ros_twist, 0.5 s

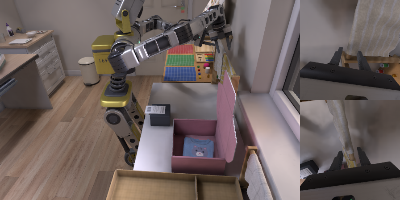R 575 52 358, 30 -2 -95, 95 -7 30, 44. L 570 260 339, 96 -7 -26, -25 2 -97, 45. Base. Camera 254 -1125 810, -8 83 -55, 100 5 -6

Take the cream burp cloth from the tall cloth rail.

right_twist: {linear: {x: 0.010, y: 0.000, z: -0.032}, angular: {x: 0.02, y: -0.01, z: 0.00}}
right_gripper: {position: 0.044}
left_twist: {linear: {x: 0.033, y: -0.002, z: -0.009}, angular: {x: 0.00, y: 0.00, z: 0.00}}
left_gripper: {position: 0.045}
cmd_vel: {linear: {x: 0.000, y: 0.000}, angular: {z: 0.000}}
